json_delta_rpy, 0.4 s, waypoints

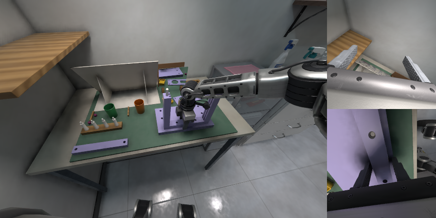R 471 -69 48, 0 0 -100, -97 -24 0, 48. L 532 209 741, 73 50 -45, 57 -82 0, 110. Base. Head 5 46. Camera 120 6 510, 69 6 -72, 8 -100 0

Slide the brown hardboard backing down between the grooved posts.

{"right": {"position": {"x": 9.9, "y": -11.5, "z": 152.5}, "rotation": {"roll": 0.0, "pitch": 0.0, "yaw": -0.1}}, "left": {"position": {"x": -0.1, "y": -0.1, "z": 0.1}}, "base": {"forward": 0.2, "left": 0.0, "turn_left": 0.0}}
